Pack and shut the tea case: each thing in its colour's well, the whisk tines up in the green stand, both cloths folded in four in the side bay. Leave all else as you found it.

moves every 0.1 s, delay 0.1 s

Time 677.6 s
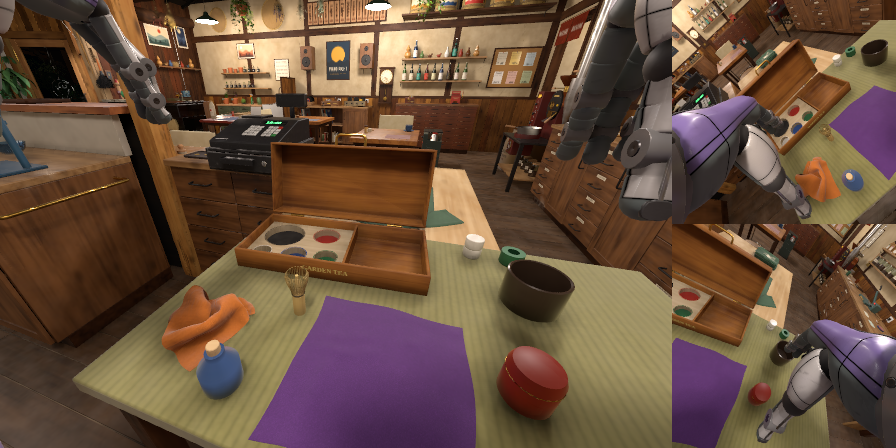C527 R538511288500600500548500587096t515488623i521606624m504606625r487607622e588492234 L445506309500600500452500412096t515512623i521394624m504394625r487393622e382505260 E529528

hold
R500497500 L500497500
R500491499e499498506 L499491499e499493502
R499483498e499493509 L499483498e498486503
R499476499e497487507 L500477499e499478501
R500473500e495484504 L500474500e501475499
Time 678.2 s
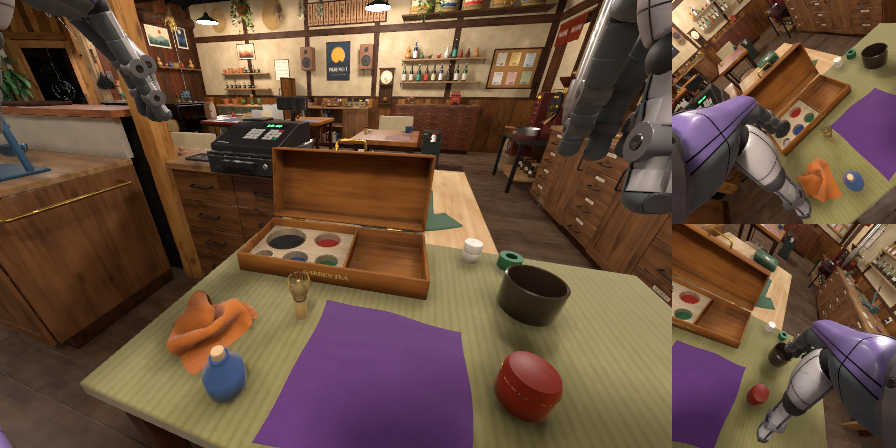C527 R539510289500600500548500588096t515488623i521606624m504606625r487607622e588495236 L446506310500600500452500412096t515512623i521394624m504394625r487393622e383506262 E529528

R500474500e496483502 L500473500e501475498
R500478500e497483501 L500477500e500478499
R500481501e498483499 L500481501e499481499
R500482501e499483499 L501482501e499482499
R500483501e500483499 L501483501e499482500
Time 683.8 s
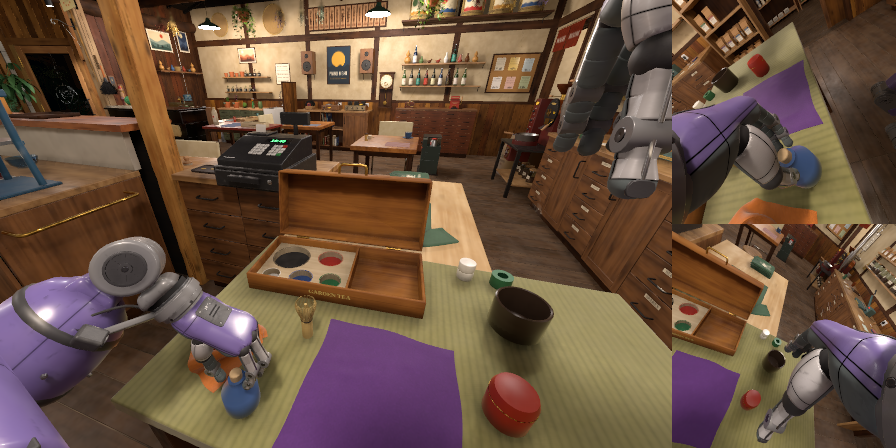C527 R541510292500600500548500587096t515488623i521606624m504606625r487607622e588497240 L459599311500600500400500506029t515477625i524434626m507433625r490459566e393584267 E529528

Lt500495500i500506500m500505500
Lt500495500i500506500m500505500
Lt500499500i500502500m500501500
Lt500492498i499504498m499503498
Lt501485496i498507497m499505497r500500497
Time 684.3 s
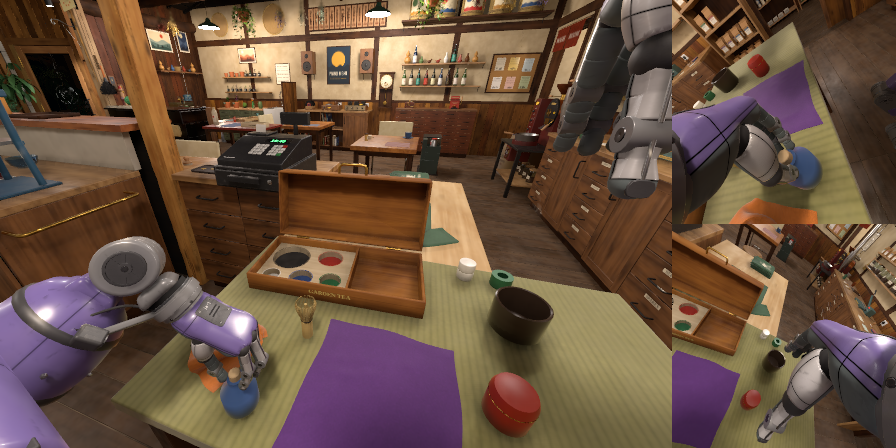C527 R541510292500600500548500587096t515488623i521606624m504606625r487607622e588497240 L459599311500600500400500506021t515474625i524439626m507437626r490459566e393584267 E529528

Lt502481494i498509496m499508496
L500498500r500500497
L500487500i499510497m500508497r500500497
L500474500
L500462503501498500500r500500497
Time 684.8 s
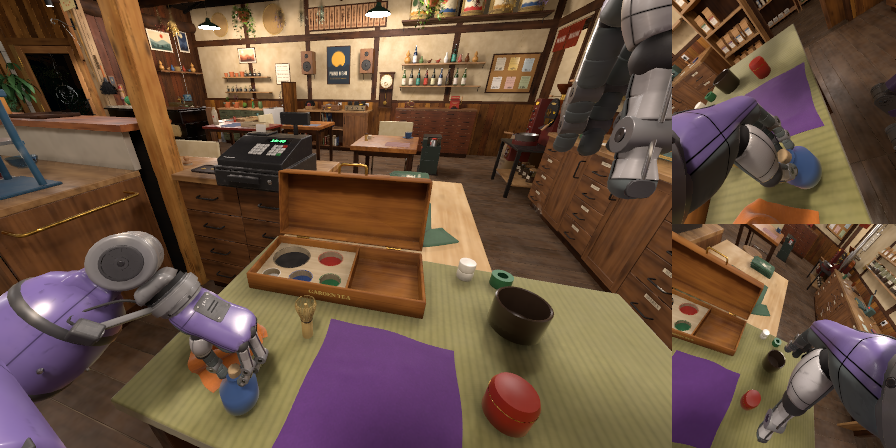C527 R541510292500600500548500587096t515488623i521606624m504606625r487607622e588497240 L459595311500600500400500506018t515472624i524439625m506438625r490459561e393583268 E529528

L501455508500497500500
L505461522500497500500m500509497r500499497
L509474538500497500500
L511487548500497500500
L511495551500497500500r499499498e502457528
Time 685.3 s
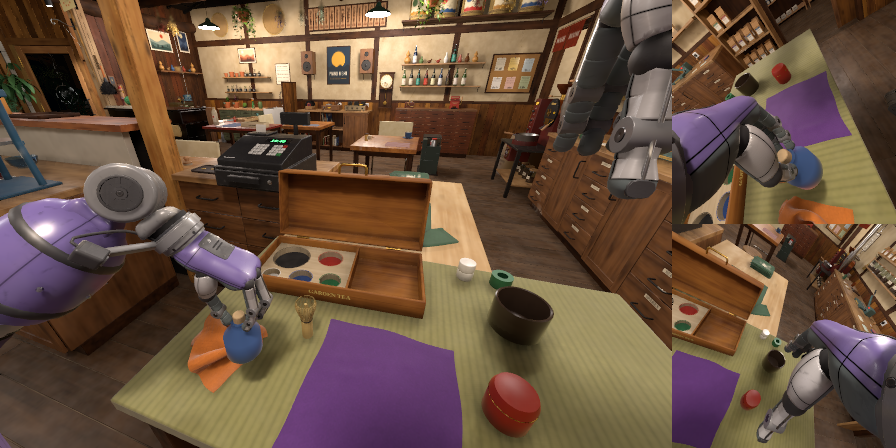C527 R541510292500600500548500587096t515488623i521606624m504606625r487607622e588497240 L462577323500600500400500501018t515472624i525440626m507438625r490458558e390567282 E529528

L509500548500497500500e511477526
L508501543501497499500e520500525
L510502543501497499500e529514527
L511502548501497500500
L513502551501498500500
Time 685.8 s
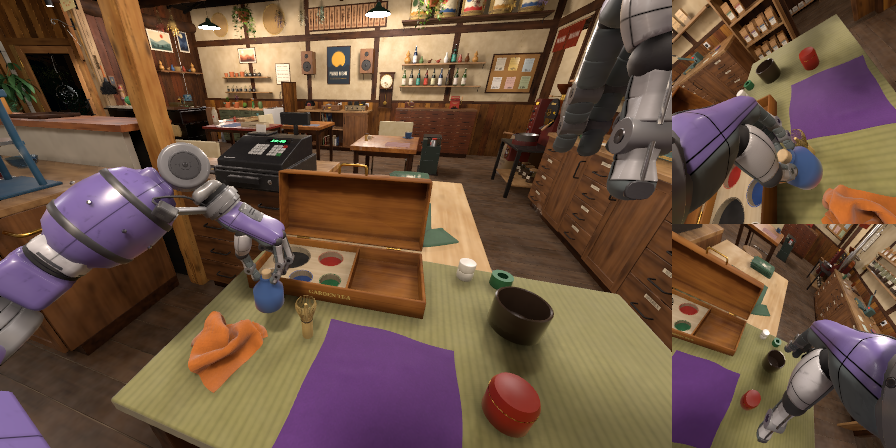C527 R541510292500600500548500587096t515488623i521606624m504606625r487607622e588497240 L467577347500600499400500496018t515472624i525440626m507438625r489458556e398558297 E529528

L513502552501498500500
L513503551501497500500
L512505550501497501500
L511509546501497501500
L509515536
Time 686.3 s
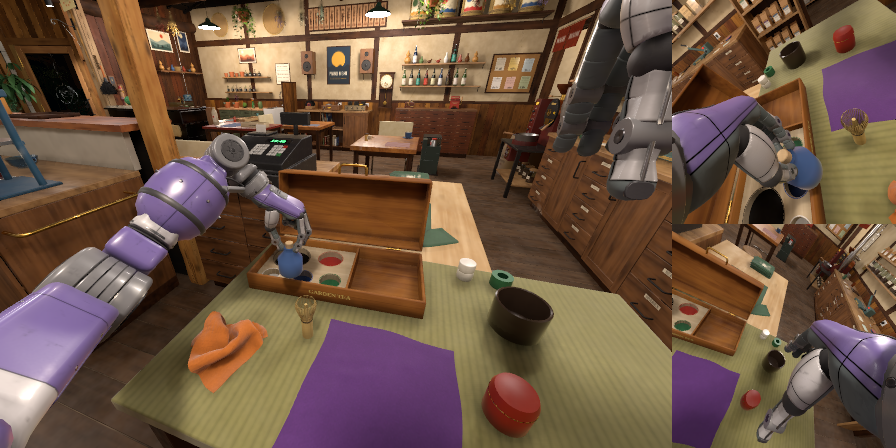C527 R541510292500600500548500587096t515488623i521606624m504606625r487607622e588497240 L473579374500600499400500491018t515472624i525440626m507438625r489458556e421559313 E529528

L506520525
L504522514
L502518506
hold
hold
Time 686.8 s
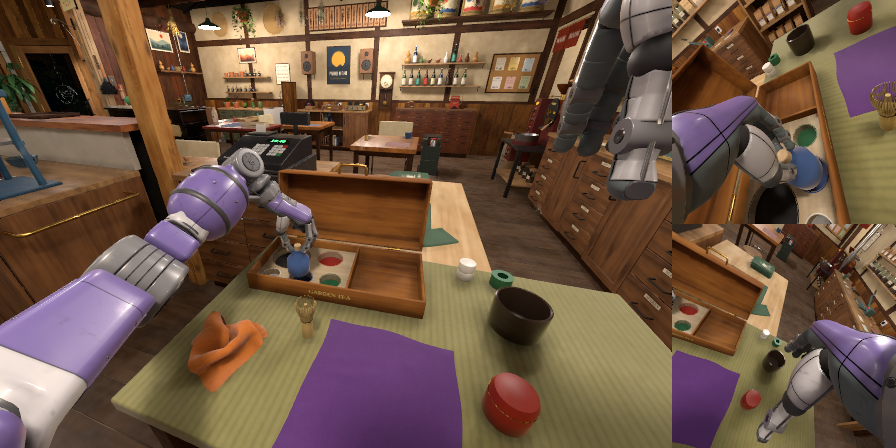C527 R541510292500600500548500587096t515488623i521606624m504606625r487607622e588497240 L475588384500600500401500490018t515472624i525440626m507438625r489458556e432557317 E529528

L501500500
hold
L501501500
L501503500
L501504500
L502505500
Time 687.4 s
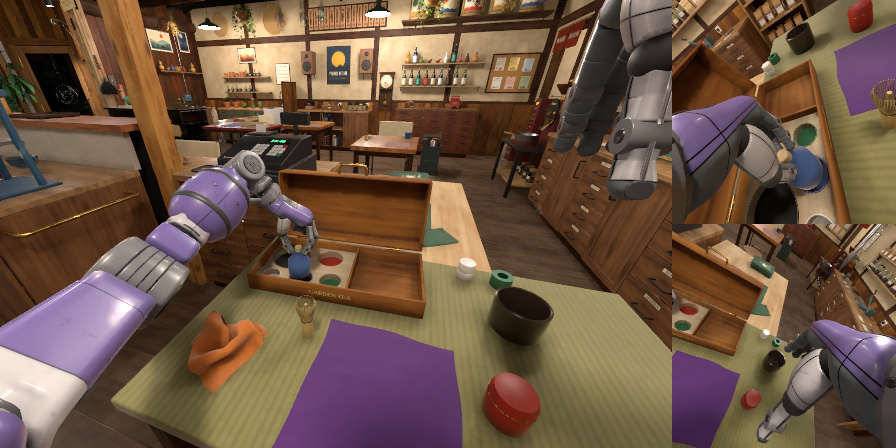C527 R541510292500600500548500587096t515488623i521606624m504606625r487607622e588497240 L476589384500600500401500490018t515472624i525440626m507438625r489458556e432558317 E529528

L502505501
L502505501
L501504501
L500505500
L500505500
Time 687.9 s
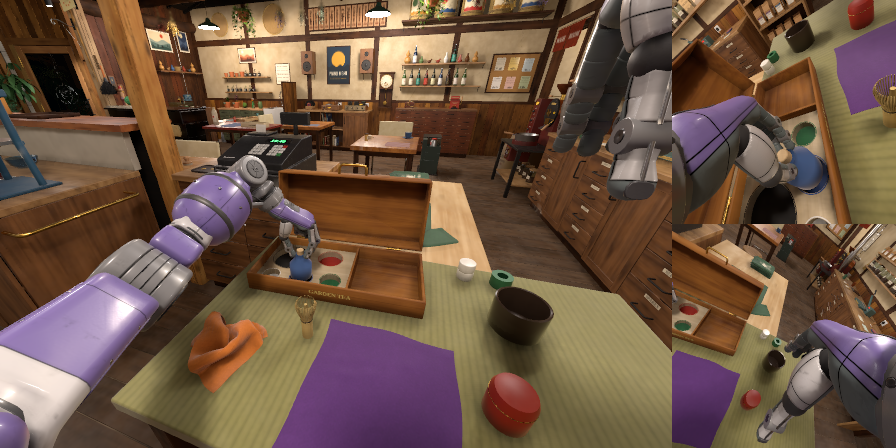C527 R541510292500600500548500587096t515488623i521606624m504606625r487607622e588497240 L476592384500600500401500490018t515472624i525440626m507438625r489458556e433559317 E529528

L500505500
L500505500
L500505500
L500505500t503483495i497510496r500499500
L500505500
